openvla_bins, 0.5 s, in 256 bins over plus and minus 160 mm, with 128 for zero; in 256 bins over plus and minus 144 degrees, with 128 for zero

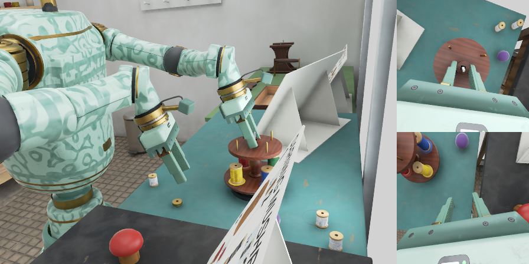R -36 85 702, 43 85 31, -10 38 -92, 44. L 138 19 810, 41 88 23, -34 38 -86, 29. Base. Camera 472, -9 -92 -37

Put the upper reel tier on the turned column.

128 128 128 128 128 128 103 128 129 128 128 128 128 93 128 128 128
